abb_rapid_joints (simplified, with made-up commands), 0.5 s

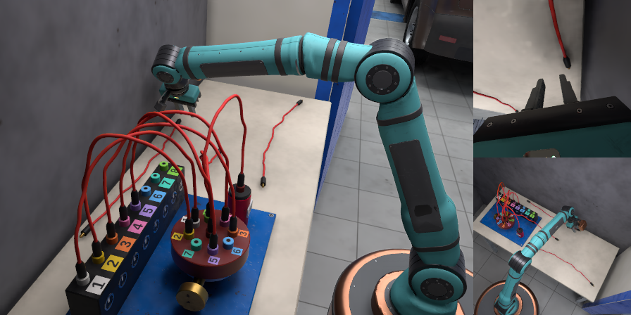R joints 16 23 82 -30 76 96, 826 -326 68, -12 -47 -87, 97 -24 0, 30. Base. Camera 600 834 704, 4 -83 -56, -99 -10 7
MoveAbsJ [15.5,23.3,81.9,-30.3,75.8,96.3], v10, fine, tool0;
g_MoveTo 29.6;
Set_base [0.0,0.0,0.0];

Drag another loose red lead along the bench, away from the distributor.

MoveAbsJ [15.7,23.6,82.0,-30.9,75.6,96.8], v20, fine, tool0;
Set_base [-0.1,-0.1,0.0];
